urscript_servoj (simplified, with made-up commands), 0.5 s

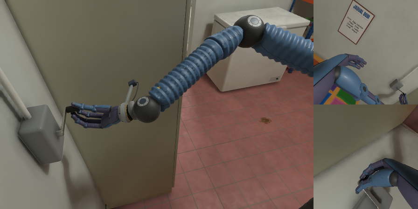R joints 116 44 -129 79 26 -43 -91, 1042 -500 1220, 91 -20 37, 31 -26 -91, 24, tips 14 22 145, 23 60 142, 6 64 142, -10 57 138. L joints 70 47 -23 134 -131 84 -53, 604 171 1437, 54 -82 -19, -83 -55 3, 116, tips 15 27 139, 23 -111 142, 6 -111 142, -11 -111 137. Torso joints 383. Camera 905 24 1662, -18 -71 -68, -96 26 -2
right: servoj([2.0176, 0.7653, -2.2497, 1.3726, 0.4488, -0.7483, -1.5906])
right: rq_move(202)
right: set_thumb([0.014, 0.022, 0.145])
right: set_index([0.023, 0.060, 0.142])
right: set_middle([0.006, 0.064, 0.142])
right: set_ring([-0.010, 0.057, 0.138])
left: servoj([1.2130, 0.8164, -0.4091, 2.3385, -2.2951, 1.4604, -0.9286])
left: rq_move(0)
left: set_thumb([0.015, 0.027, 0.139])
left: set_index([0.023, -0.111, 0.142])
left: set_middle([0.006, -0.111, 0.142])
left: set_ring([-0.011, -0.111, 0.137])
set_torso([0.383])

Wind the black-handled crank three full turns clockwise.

right: servoj([1.8711, 0.8160, -2.0212, 1.3633, 0.6424, -0.6283, -1.4175])
right: rq_move(239)
right: set_thumb([0.018, 0.067, 0.138])
right: set_index([0.020, 0.038, 0.133])
right: set_middle([0.006, 0.049, 0.137])
left: servoj([1.2140, 0.8150, -0.4108, 2.3331, -2.2954, 1.4588, -0.9313])
set_torso([0.381])
